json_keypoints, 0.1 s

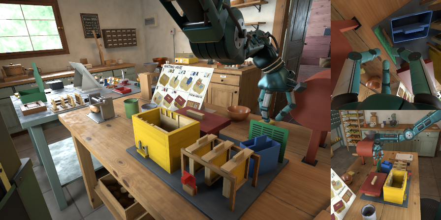R 569 266 166, -1 0 -100, -83 56 0, 29, tips 0 -23 153, 19 11 153, -19 11 153. Base. Camera 99 -202 429, 22 91 -36, 97 -25 -6
{"arm": {"points": [570.1, 265.6, 286.4, 589.6, 251.9, 166.3, 549.2, 279.4, 166.6], "thumb": [0.0, -23.3, 152.5], "index": [19.5, 11.2, 152.7], "middle": [-19.5, 11.2, 152.7]}, "base": [0.0, 0.0, 0.000]}

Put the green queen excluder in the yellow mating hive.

{"arm": {"points": [569.3, 266.3, 268.3, 589.2, 252.7, 148.2, 548.5, 280.4, 148.4], "thumb": [0.0, -22.7, 152.0], "index": [19.7, 11.6, 152.8], "middle": [-19.7, 11.6, 152.8]}, "base": [-0.1, 0.0, 0.000]}
